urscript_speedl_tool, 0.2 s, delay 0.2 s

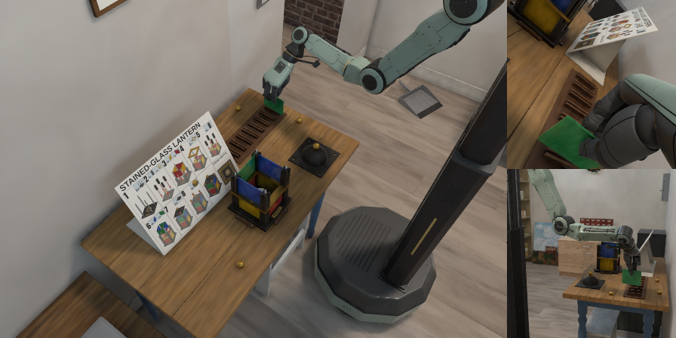R 90 1156 1266, -13 99 6, -69 -5 -72, 0, tips 20 48 149, 31 64 150, 8 65 150, -13 51 67. Base. Camera 1285, 0 79 61, 100 -1 0

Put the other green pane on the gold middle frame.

speedl(in_tool([0.124, 0.128, -0.116, 0.06, -0.06, 0.58]), a=5)
rq_move(255)
set_thumb([0.000, 0.000, 0.000])
set_index([0.000, 0.000, 0.000])
set_middle([0.000, 0.000, 0.000])
set_ring([0.000, 0.000, 0.000])
set_base([0.000, 0.000, 0.00])
